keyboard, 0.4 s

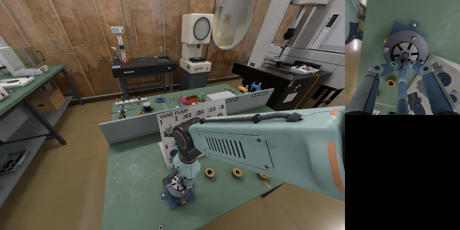R 47 479 207, -1 100 -1, -23 1 97, 4, tips 0 -11 147, 6 5 145, -9 5 146. Base. Camera 571, 0 62 79, 100 0 0

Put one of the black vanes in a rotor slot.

> z10 thumb 0 -8 2 index 5 4 0 middle -6 5 1
